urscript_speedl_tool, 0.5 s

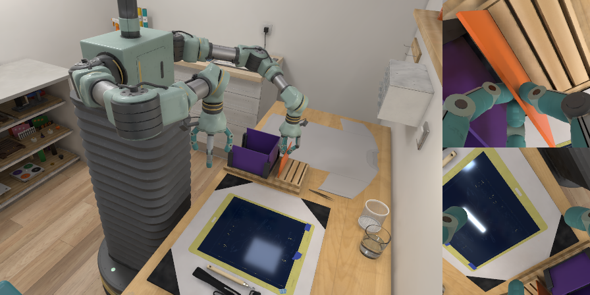R -5 537 773, 0 100 0, 4 0 100, 99, tips 0 -58 147, 50 28 147, -50 29 147. L 328 734 1097, 0 100 0, 90 0 -44, 7, tips 0 12 147, 9 -6 148, -10 -6 147. Base. Camera 1616, 3 56 83, 100 -5 0

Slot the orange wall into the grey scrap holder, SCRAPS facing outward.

speedl(in_tool([0.000, 0.000, 0.000, 0.00, 0.00, 0.00]), a=5) # right
rq_move(76) # right
set_thumb([0.000, 0.000, 0.000]) # right
set_index([0.000, 0.000, 0.000]) # right
set_middle([0.000, 0.000, 0.000]) # right
speedl(in_tool([0.001, 0.001, -0.052, 0.00, 0.00, 0.00]), a=5) # left
rq_move(182) # left
set_thumb([0.000, -0.066, -0.048]) # left
set_index([-0.071, 0.041, -0.075]) # left
set_middle([0.077, 0.044, -0.072]) # left
set_base([0.000, 0.000, 0.000])
